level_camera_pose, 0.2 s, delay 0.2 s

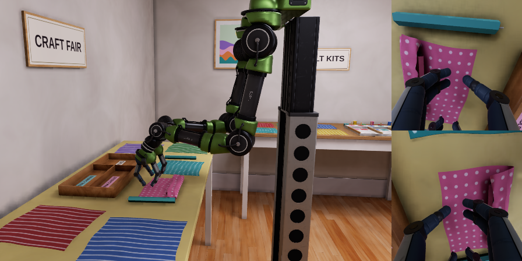R -187 476 1470, 7 100 -1, 99 -7 -12, 22, tips 0 -20 145, 12 19 146, -12 19 147. L -204 477 1336, 7 100 0, -100 7 5, 21, tips 0 20 146, 12 -19 146, -12 -19 147. Base. Camera 1326, 0 18 98, 100 -1 0
R453619618507600499599493488022t500500500i500500500m500500500 L449619584507600500400507505021t500500500i500500500m500500500 B500500500

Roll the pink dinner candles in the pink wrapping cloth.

R451621618501600500599499488022i500501500 L447621584500600500400500505021
